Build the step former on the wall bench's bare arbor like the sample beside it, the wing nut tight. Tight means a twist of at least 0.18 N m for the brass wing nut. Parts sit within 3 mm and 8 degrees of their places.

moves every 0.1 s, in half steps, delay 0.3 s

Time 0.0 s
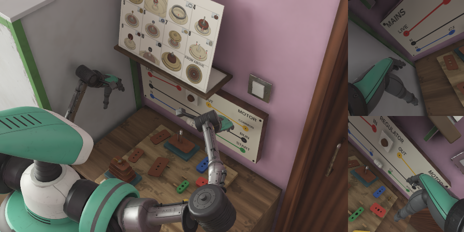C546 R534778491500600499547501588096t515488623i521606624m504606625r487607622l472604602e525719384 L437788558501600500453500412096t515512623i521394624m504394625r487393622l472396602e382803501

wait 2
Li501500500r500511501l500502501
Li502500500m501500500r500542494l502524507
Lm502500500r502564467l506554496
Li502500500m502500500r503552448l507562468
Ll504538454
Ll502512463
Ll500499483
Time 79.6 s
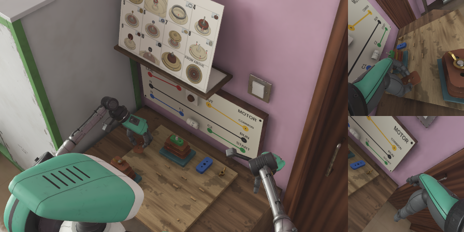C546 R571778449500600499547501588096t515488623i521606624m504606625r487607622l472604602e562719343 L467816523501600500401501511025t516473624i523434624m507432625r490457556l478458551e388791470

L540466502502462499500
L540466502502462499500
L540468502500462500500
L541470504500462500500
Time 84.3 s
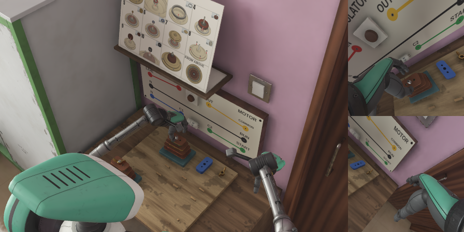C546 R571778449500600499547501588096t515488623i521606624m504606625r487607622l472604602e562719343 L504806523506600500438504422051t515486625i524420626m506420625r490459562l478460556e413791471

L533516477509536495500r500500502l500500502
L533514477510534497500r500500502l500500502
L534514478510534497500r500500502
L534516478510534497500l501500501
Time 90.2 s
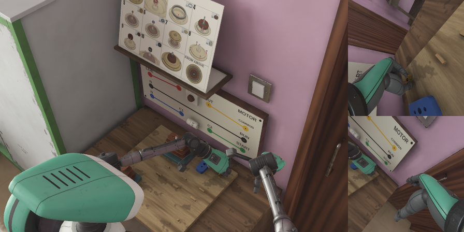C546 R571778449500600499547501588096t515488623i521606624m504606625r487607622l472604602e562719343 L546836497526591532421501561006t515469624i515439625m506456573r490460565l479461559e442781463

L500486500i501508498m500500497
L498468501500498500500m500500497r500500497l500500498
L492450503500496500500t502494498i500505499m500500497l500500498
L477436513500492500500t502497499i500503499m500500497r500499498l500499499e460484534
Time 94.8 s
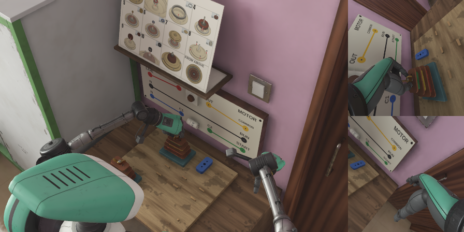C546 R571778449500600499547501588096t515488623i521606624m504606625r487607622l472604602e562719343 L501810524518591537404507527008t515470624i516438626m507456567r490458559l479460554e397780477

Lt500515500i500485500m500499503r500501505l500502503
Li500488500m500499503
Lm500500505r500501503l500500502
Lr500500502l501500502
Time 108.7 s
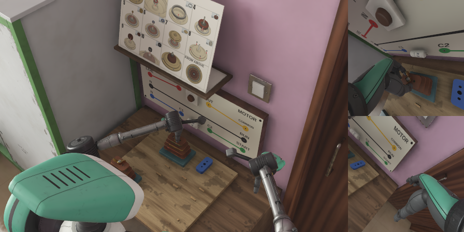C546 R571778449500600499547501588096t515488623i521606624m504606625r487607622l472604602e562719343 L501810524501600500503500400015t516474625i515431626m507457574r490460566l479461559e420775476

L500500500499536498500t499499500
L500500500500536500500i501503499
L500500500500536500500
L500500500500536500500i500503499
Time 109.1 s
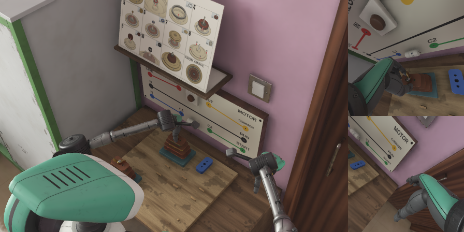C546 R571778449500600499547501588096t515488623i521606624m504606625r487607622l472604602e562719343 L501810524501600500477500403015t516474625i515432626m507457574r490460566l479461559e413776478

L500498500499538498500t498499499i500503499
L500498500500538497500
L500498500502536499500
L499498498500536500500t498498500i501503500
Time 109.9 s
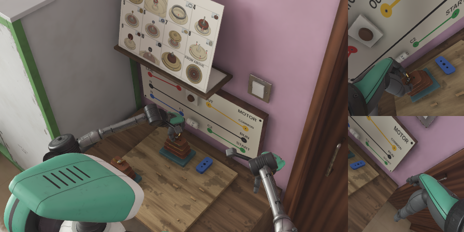C546 R571778449500600499547501588096t515488623i521606624m504606625r487607622l472604602e562719343 L501810525501600500430501428015t516474624i515432625m507457574r490460566l479461559e404776479

L499498498499536498500t499493499i502510498m500500497r500500497l501500497
L499498498500536500500t497498500i501506499m500500497r500500497
L500498497500538500500t496500500i501504499m500500497l501499498
L500498497500538500500t496501500i501503499m500500497r500500497l500499498
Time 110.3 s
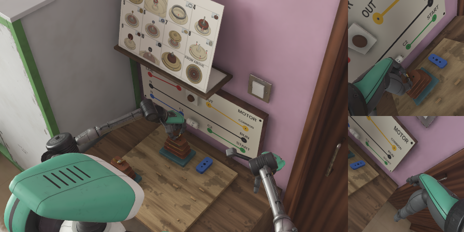C546 R571778449500600499547501588096t515488623i521606624m504606625r487607622l472604602e562719343 L501810525501600500414501449007t519468623i515435625m507456571r490460563l479461556e403775479

L500498497500538500500t495502500i501503499r500499498
L500500497500538500500i501502499m499500500r500499500l499500500
L500498497500538500500t494502500m499500502r500499502l500500502
L499498496500540500500t494503500i501502500m500500503l500500503
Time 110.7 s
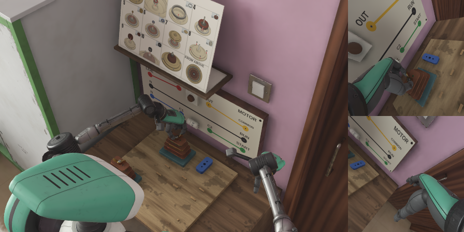C546 R571778449500600499547501588096t515488623i521606624m504606625r487607622l472604602e562719343 L502810525501600500403501477009t521469624i515433625m507456567r490460559l479460553e405775479

L499498496500540500500m500500503r500500502
L499498496500532500500t493502501i501503500
L501498494500518500500
Lt492503501i501502500
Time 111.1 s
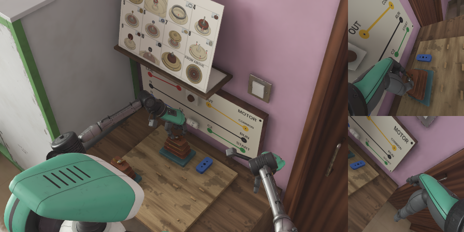C546 R571778449500600499547501588096t515488623i521606624m504606625r487607622l472604602e562719343 L501810525501600500400501500009t523469623i515432625m507457570r490459562l479460556e410774479

Lr500500501
Lm500500501l500501501
L499500496498498501500t492505501i501500500
L499498496498484501500t491513501i500492500m500500502r500500502l500500501
L498496494500474500500t491522501i500483500m500500502l500500502
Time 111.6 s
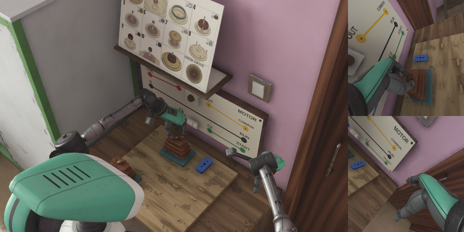C546 R571778449500600499547501588096t515488623i521606624m504606625r487607622l472604602e562719343 L502810525502600500400502506009t523469624i515432626m506457571r491459563l478460557e411773479

L499496496500474500500t493524500i500479500m500500502r499500502e476500501
L499490498500480500500t496520499i501483499m500500502
L500472500t499510499i501492499r500501501l501500501
L493454495t500503500i501498500
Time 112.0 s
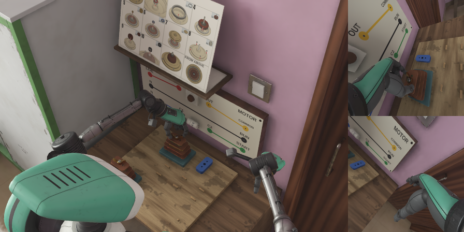C546 R571778449500600499547501588096t515488623i521606624m504606625r487607622l472604602e562719343 L502809524501600500400501491035t516488625i514417626m506457573r490459565l478461559e408774479

L482442481i500501500
L465448462
L450458443t500499500
L439468431
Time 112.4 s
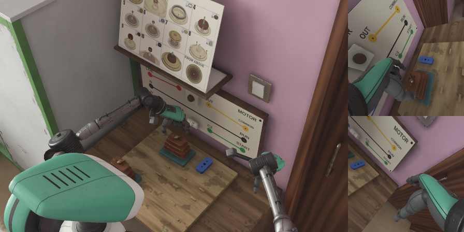C546 R571778449499600499547501588096t515488623i521606624m504606625r487607622l472604602e562719343 L500801523501600500401501487048t515497624i515410625m506457574r490460566l479461560e405771480

L436472428e417496491
L443476433
L457480448
L471488467
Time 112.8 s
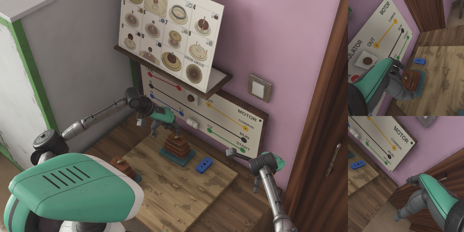C546 R571778449499600499547501588096t515488623i521606624m504606625r487607622l472604602e562719343 L488793510501600501401502487047t515496625i515411625m506457574r490460566l479461560e389771479

L486496485
L496500495
hold
hold
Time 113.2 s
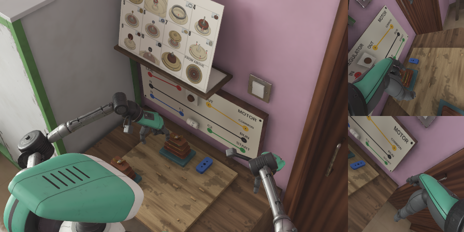C546 R571778449500600499547501588096t515488623i521606624m504606625r487607622l472604602e562719343 L481791502501600501401501487047t515496624i515411625m506457574r490460566l479461560e381771478

hold
hold
hold
hold
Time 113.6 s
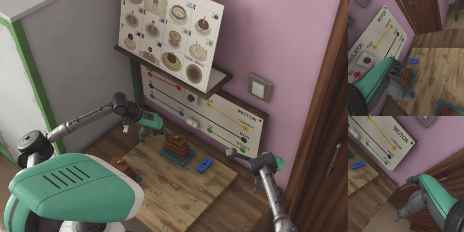C546 R571778449500600499547501588096t515488623i521606624m504606625r487607622l472604602e562719343 L481791502501600500401501487047t515496624i515411625m506457574r490460566l479461560e381771478

hold
hold
hold
hold
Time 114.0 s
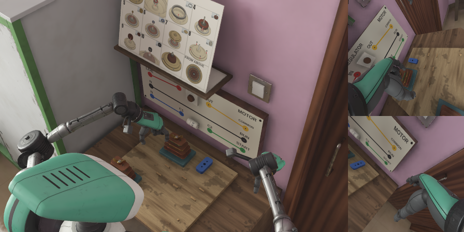C546 R571778449500600499547501588096t515488623i521606624m504606625r487607622l472604602e562719343 L481791502501600500401501487047t515496624i515411625m506457574r490460566l479461560e381771478

hold
hold
hold
hold
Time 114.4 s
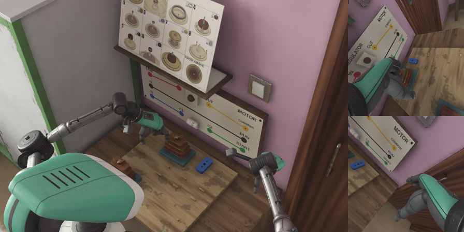C546 R571778449500600499547501588096t515488623i521606624m504606625r487607622l472604602e562719343 L481791502501600500401501487047t515496624i515411625m506457574r490460566l479461560e381771478

done
